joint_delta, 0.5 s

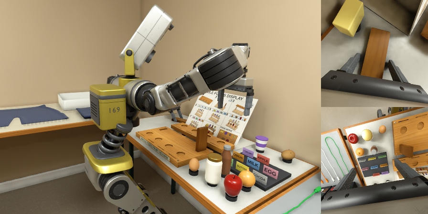R joints 6 114 17 118 -57 98 -148, 303 -354 284, 0 0 -100, 0 100 0, 110. L joints 81 47 -98 51 -56 64 -75, 582 325 17, 18 -47 -87, -93 -36 0, 80. Torso joints 339. Base. Camera -331 -823 462, 53 81 -24, 84 -54 3

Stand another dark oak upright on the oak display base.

R500499499501499499500500 L498500504501497500501465 B500500500
